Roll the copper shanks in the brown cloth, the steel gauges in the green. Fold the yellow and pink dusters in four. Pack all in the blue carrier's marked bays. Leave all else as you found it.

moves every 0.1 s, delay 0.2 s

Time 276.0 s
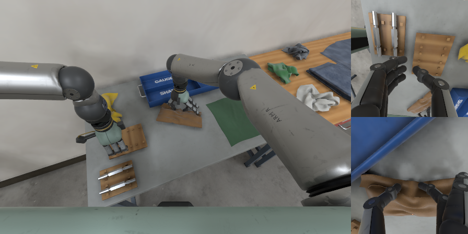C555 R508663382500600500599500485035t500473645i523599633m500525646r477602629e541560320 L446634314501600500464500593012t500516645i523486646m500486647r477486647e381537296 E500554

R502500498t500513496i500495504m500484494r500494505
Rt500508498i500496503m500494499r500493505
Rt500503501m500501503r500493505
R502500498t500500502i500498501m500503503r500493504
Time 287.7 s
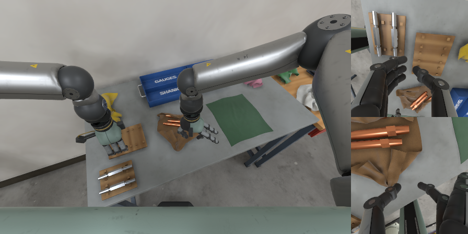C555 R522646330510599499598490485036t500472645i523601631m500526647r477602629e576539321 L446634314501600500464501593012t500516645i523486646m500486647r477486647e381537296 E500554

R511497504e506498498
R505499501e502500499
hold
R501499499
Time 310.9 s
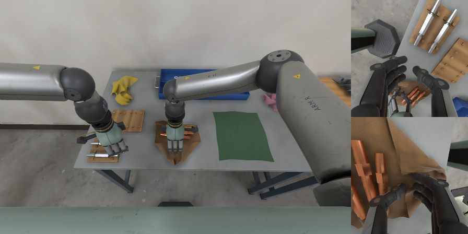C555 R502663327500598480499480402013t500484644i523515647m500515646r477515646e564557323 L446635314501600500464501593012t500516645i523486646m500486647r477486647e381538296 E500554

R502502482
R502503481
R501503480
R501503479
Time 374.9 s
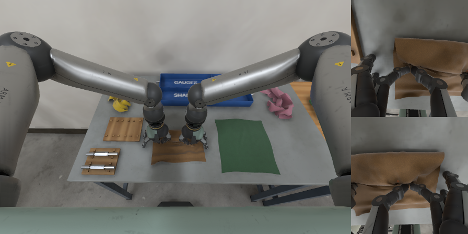C555 R519661330498600499600502499000t500489644i523578645m500507644r477578645e580546321 L483661332502600500600498500000t500511644i523422645m500494644r477423645e424546321 E500554

hold
hold
R500499499
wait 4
R501501500 Lt500488495
R501501501501500500500t500512495m500484493 Lm500514493r500499500
R501501501t500509496i500507497m500489495r500506497 L499499500t500491496i500494497m500510496r500493497
R501500500501500499500t500501499i500517491m500499500r500516490 L499499500500501500500t500499499i500484491m500500501r500486492
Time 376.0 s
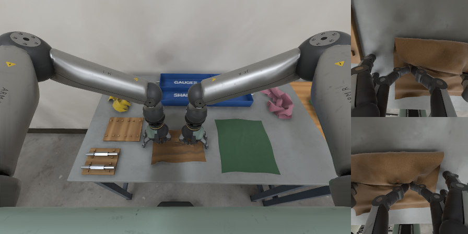C555 R519661330498600499600502499000t500489644i523578645m500507644r477578645e580546321 L483661332502600500600498500000t500511644i523422645m500494644r477423645e424546321 E500554

R502500500t500495501i500519489m500507502r500518489 L498499500t500504501i500482489m500492503r500480487
R502500500t500496501i500515490 L498499499r500483488
R503500499t500492501i500509493m500511502r500510493 L498499499t500508501i500489492m500489502r500488491
R504500499t500495501i500506495m500506501r500508494 L497499499t500504501i500492494m500493502r500493495
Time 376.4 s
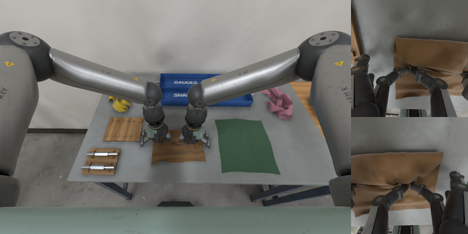C555 R520661330499600500600501499003t500487644i523592638m500509645r477590638e579546321 L483661332502600500600498499002t500512644i523409638m500493645r477410639e423546321 E500554

R504500499t500492501i500504496m500508501r500506495 L497500499t500507500m500491501
R503500499m500505501 L497500499t500503500
R503500499t500491500i500502498m500508500 L497500498t500506500m500490501
R503499499t500494500m500505500r500502498 L497500498t500503500m500492501
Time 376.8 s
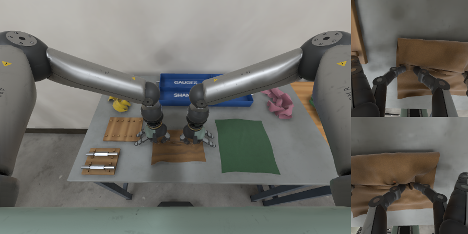C555 R521661330499600500600501499018t500481645i523601631m500517646r477602630e581546321 L482661332502600500600498499016t500518645i523398630m500485647r477397629e422546321 E500554

R503499498t500491500i500503498m500508500 L497499499t500505500m500490500r500498498
R502499498t500490500i500504497m500505500 L497499499t500502500
R501496499i500502498m500502500 L498496498t500504500m500490500
R501491498 L499492498m500498500
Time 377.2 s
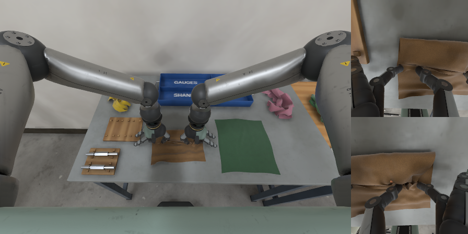C555 R523661330499600500600501499033t500474645i523601631m500524647r477601631e582545320 L481661332502600500600498499027t500523645i523397629m500478646r477399631e421545320 E500554

R501487498t500502500m500499500 L499487498t500503500m500502500
R501484498t500505500i500502498 L500484498
R501486498 L500486498t500502500
R501490498 L500490498t500501500
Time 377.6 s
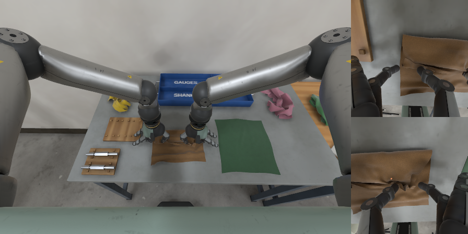C555 R523658330499600500600501499042t500467645i523601631m500527647r477601631e583543320 L480658331501600500600499499037t500526645i523397629m500471646r477399631e420543320 E500554

R500495499 L500495499
hold
hold
hold
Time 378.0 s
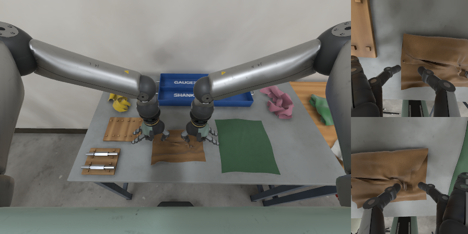C555 R523654329499600501600501499037t500471645i523601631m500526647r477601631e584540319 L480654331502600500600498499036t500527645i523397629m500474646r477399631e419541319 E500554

hold
hold
R499499502 L501499502
R499499507 L502499506
R498499512500500501500 L503499510
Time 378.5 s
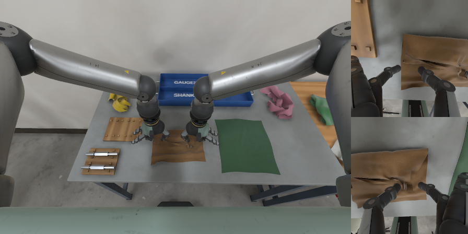C555 R523654329499600500600501499037t500472645i523601631m500526647r477601631e584540319 L480654331502600500600498499036t500527645i523397629m500474646r477399631e419541319 E500554

R497499515 L504499513
R497499517 L504498516
R497499517 L505498516
R497500517 L505500515
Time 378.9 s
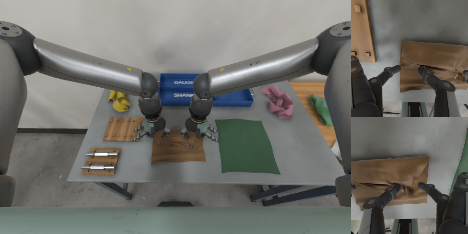C555 R523654335498600500600502499037t500472645i523601631m500526647r477601631e584541320 L481653335501600500600499499036t500527645i523397629m500474646r477399631e421541320 E500554

R497502516 L506503515501499499500
R497504513 L505504513
R497504510 L504504510500500500500
L502502505
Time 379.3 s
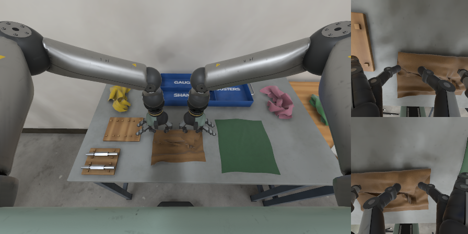C555 R521654342498600500600502499037t500472645i523601631m500526647r477601631e581541320 L483654343502600500600498499036t500527645i523397629m500474646r477399631e424542321 E500554

R500500500
hold
R500499499
hold
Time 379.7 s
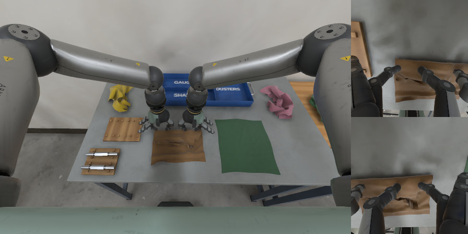C555 R520655345498600500600502499037t500472645i523601631m500526647r477601631e579542321 L484655345502600500600498499036t500527645i523397629m500474646r477399631e426543321 E500554

R500500499 L500500499
R500501499 L500501499
R500502499 L500502499
R500503499 L500503499
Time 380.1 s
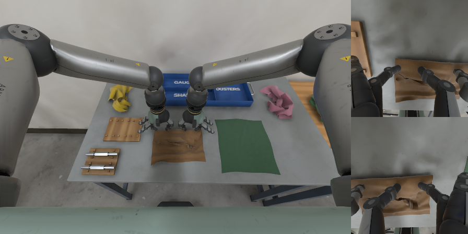C555 R521656345498600500600502499037t500472645i523601631m500526647r477601631e579543321 L484655345502600500600498499036t500527645i523397629m500474646r477399631e426543321 E500554

R500504499 L500504499
R500504499 L500504500
R500499498 L500498499
hold
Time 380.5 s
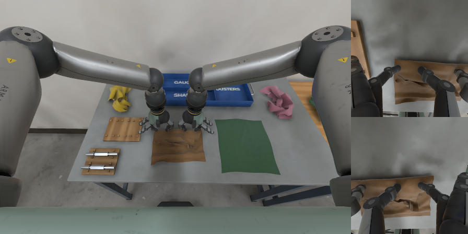C555 R520657346498600501600502499036t500472645i523601631m500526647r477601631e579543321 L485657346502600500600498499036t500527645i523397629m500474646r477399631e426544322 E500554

hold
hold
hold
hold
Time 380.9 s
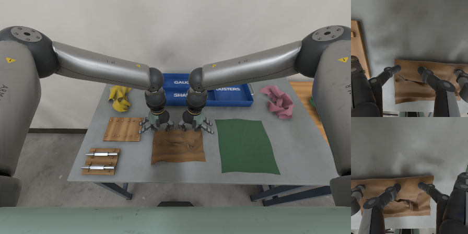C555 R520657345498600500600502499036t500472645i523601631m500526647r477601631e579543321 L484657345502600500600498499036t500527645i523397629m500474646r477399631e426544321 E500554

R501501498 L500501499
R501502496499500499500 L500503497
R501502494 L500503495
R501502492 L499501494
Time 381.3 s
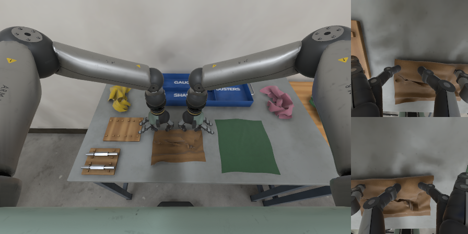C555 R520657345498600500600502499036t500472645i523601631m500526647r477601631e579543321 L485657345502600500600498499036t500527645i523397629m500474646r477399631e426544321 E500554

R501502491 L499501492t500501500
R501502490 L500501490
R501502488 L500501489t500501500
R501501488 L500500488
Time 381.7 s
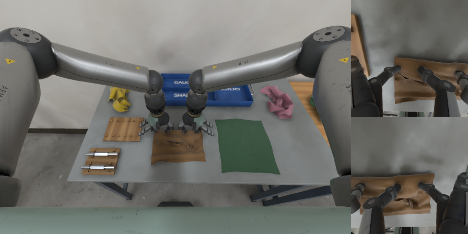C555 R520657342498600500600502499036t500472645i523601631m500526647r477601631e579544321 L484657343502600500600498499036t500527645i523397629m500474646r477399631e425544321 E500554

R501501487 L500500487
R501501486t500500501 L500500486
R501502486 L500501486t500502501
R501502487 L500501487
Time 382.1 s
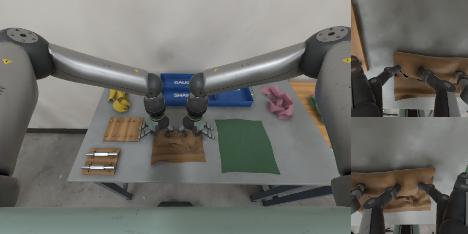C555 R520657338498600500600502499036t500472645i523601631m500526647r477601631e581544321 L484657338502600500600498499036t500527644i523397629m500474646r477399631e424544321 E500554

R501502489 L500500488
R501502489500500499500 L500501489500500501500
R501502491 L501501490
R502502491t500501500 L501501491
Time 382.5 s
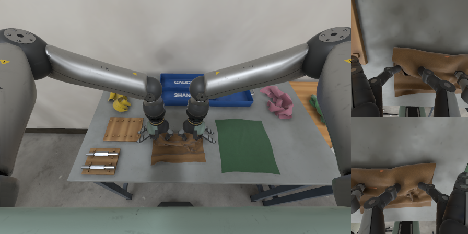C555 R520657333498600500600502499036t500472645i523601631m500526647r477601631e582544321 L484657334502600500600498500036t500528645i523397629m500474646r477399631e423544321 E500554

R501502493 L500501493
L500501495
R500500498 L500501497
hold
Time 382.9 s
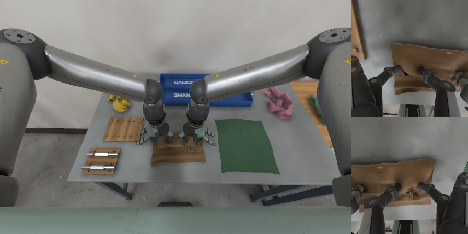C555 R520657330498600500600502499036t500473645i523601631m500526647r477601631e582544320 L484657331502600500600498500036t500528645i523397629m500474646r477399631e423545321 E500554

L500501498
hold
R500500498 L500501498
R500500495 L500501494
R500501491t500499500 L500501490
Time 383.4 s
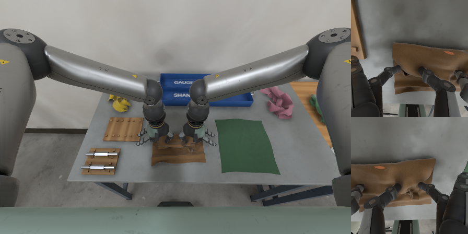C555 R521657330498600500600502499036t500473645i523601631m500526647r477601631e582544320 L484657331502600500600498500036t500528645i523397629m500474646r477399631e423545321 E500554

R500501488 L499501487
R500500487t500499500 L499502485
R500499491 L500500489
R500496497501500500500t500499500 L500497495
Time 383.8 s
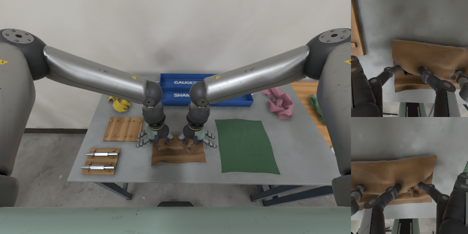C555 R520657327498600500600502499035t500473645i523601631m500526647r477601631e582544320 L484657328502600501600498500037t500528645i523397629m500474646r477399631e422545321 E500554

R500491500 L500492500
R500487501 L500487502
R500490503 L500490503t500499500
R500495504 L500495504
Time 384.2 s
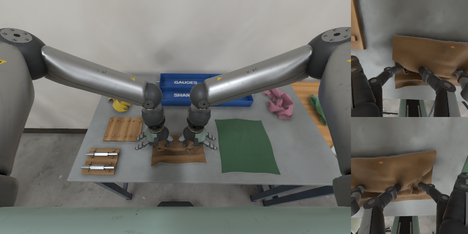C555 R520656325498600500600502499036t500472645i523601631m500526647r477601631e583543320 L484656325502600500600498500038t500529645i523397629m500474646r477399631e422544320 E500554

R500498508 L500498507
R500499511 L500499511
R500500512 L501500513
R500500512 L501500512500501500500
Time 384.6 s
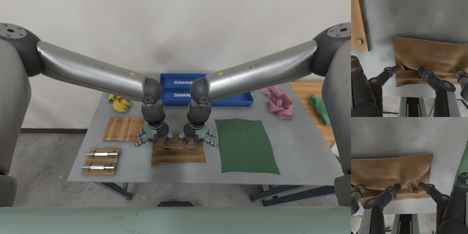C555 R521653328498600501600502499036t500472645i523601631m500526647r477601631e583542320 L484653328501600500600499499037t500528645i523397629m500474646r477399631e422542321 E500554

R500499511 L500499511
R500499510 L500500509
R500502507 L500502506
R500505503 L499505504
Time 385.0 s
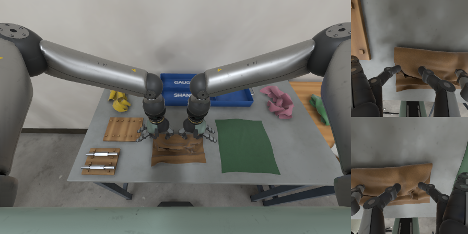C555 R521653333498600500600502499036t500472645i523601631m500526647r477601631e582542320 L484653333501600500600499499037t500528645i523397629m500474646r477399631e422542320 E500554

R500509502 L499509502
R500511501 L500511501
R500508499 L500507500
R500502497 L500502497
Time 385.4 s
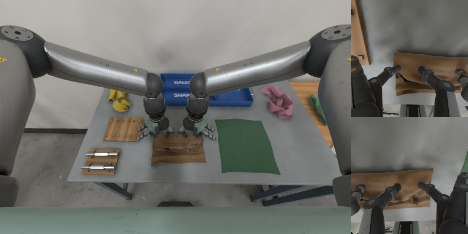C555 R521655336498600500600502499036t500472645i523601631m500526647r477601631e581543320 L484656336501600500600499499037t500528645i523397629m500474646r477399631e423544321 E500554

R501501494 L500500494
R500501492e497498500 L500500491e502497501
R500500489 L500500489e500499500
R500500486 L500500487e500501500
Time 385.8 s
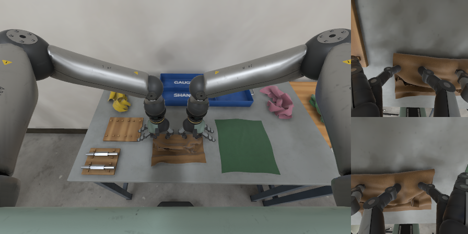C555 R521657335498600501600502499036t500472645i523601631m500526647r477601631e582545320 L484657335502600500600498499036t500528645i523397629m500474646r477399631e424545321 E500554

R500500484 L499500485t500500499
R500501483 L499500484
R501502482 L500500482
R501502482t500499501 L500500483t500501500
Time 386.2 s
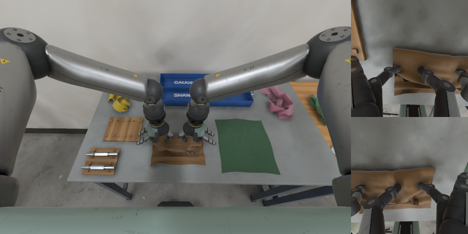C555 R520657331498600501600502499036t500473644i523601631m500526647r477601631e582544320 L484657330502600500600498499036t500527645i523397629m500474646r477399631e423544321 E500554

R501502482 L500500483
R501502482 L500500484t500501501
R501502484 L500500484
R501501486t500500501 L500501485
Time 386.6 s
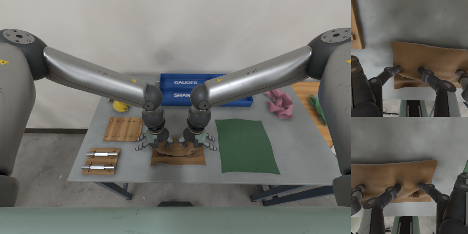C555 R520657324498600501600502499036t500472645i523601631m500526647r477601631e583544320 L484657324502600501600498499036t500527644i523397629m500474646r477399631e422545321 E500554

R501501486 L500501486
R500502488 L500502488t500502501
R500502491 L500502492
R501502494 L500502494
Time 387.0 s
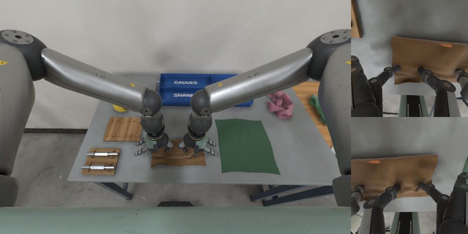C555 R520657318498600501600502499037t500472645i523601631m500526647r477601631e583545320 L484657318502600500600498499036t500527644i523397629m500474646r477399631e422545321 E500554

Lt500503501
hold
hold
hold
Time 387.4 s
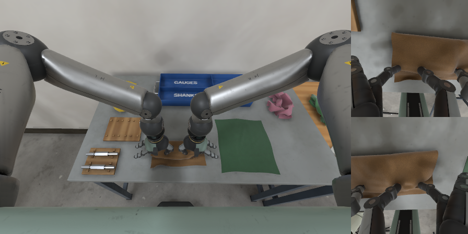C555 R520657316498600501600502499036t500473645i523601631m500526647r477601631e583545321 L484657316502600501600498499035t500527644i523397629m500474646r477399631e422545321 E500554

Rt500499500 Lt500504502
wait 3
R501501503499500499500 L500502504499499501500
R501501507t500499500 L499503509t500504501
R501501511499500498500 L499503513
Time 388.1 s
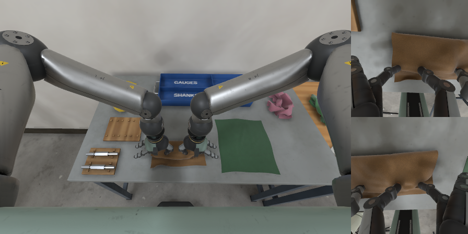C555 R520657316498600500600502499036t500473645i523601631m500526647r477601631e583545321 L484657316502600500600498499036t500527645i523397629m500474646r477399631e422545321 E500554

R501502513 L500503516
R501502515 L500503517
R501501516 L500503517
R501501517 L500502517
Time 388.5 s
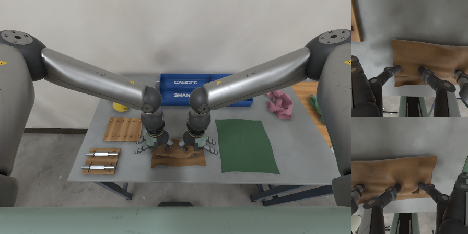C555 R520657321499600499600501499036t500473645i523601631m500526647r477601631e582545321 L484657322502600500600498499037t500529645i523397629m500474646r477399631e421545321 E500554

R500500518 L500501517
R500502518t500498501 L500502517t500501500
R501503518 L500502518
R501503516 L500502516
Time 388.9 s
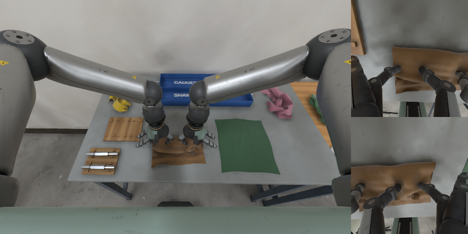C555 R520657329499600499600501499035t500473644i523601631m500526647r477601631e582544321 L484657330502600499600498499038t500529646i523397629m500474646r477399631e422545321 E500554

R501503514 L500501514t500500501
R501502511 L499501511t500500501
R501502508 L499502509t500499500
R501502506t500498502 L499501506
